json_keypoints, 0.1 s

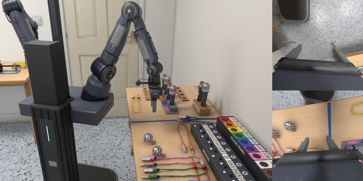R 77 -482 134, 1 0 -100, 96 29 1, 61. L 337 427 288, 0 0 -100, 0 100 0, 110. Base. Camera -1109 -692 734, 89 23 -38, 25 -97 0
{"right": {"points": [76.4, -482.5, 253.9, 38.7, -494.1, 133.6, 116.3, -470.8, 134.3]}, "left": {"points": [337.2, 427.4, 407.6, 336.9, 492.2, 287.5, 336.9, 362.2, 287.7]}, "base": [0.0, 0.0, 0.000]}

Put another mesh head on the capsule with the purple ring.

{"right": {"points": [20.9, -484.0, 242.4, -17.6, -496.6, 122.4, 59.6, -472.0, 122.4]}, "base": [0.2, 0.1, 0.000]}
